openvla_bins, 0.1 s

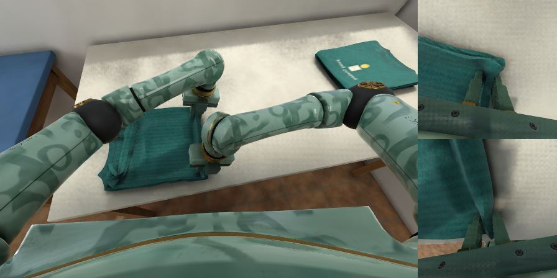R -18 90 509, -24 48 84, 96 1 27, 18. L -48 -89 603, -23 47 85, 97 1 26, 18. Base. Camera 1310, 0 -47 -88

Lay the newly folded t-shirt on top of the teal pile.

127 128 128 128 128 128 27 127 128 128 128 128 128 26 128 128 128
